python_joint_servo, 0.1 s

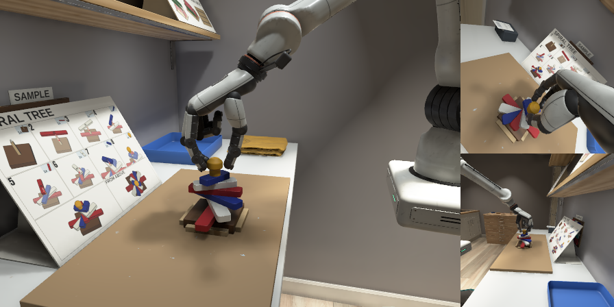R joints -32 10 112 -18 26 10, 568 324 158, -1 -1 -100, 91 42 -1, 31, tips 26 37 177, 33 93 178, 2 86 177, -14 59 87, -31 57 79. Torso joints 522. Base. Camera 310 901 354, 35 -90 -28, -93 -36 0
arm.servo_j([-0.560, 0.172, 1.956, -0.316, 0.446, 0.176])
arm.gripper.move(0.031)
arm.move_thumb(0.026, 0.037, 0.177)
arm.move_index(0.033, 0.093, 0.178)
arm.move_middle(0.002, 0.086, 0.177)
arm.move_ring(-0.014, 0.059, 0.087)
arm.move_little(-0.031, 0.057, 0.079)
torso.move(0.522)
base.move(0.000, 0.000, 0.000)

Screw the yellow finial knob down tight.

arm.servo_j([-0.560, 0.172, 1.955, -0.317, 0.447, 0.177])
arm.gripper.move(0.030)
arm.move_thumb(0.010, 0.040, 0.177)
arm.move_index(0.045, 0.085, 0.178)
arm.move_middle(0.015, 0.094, 0.177)
arm.move_little(-0.030, 0.057, 0.079)
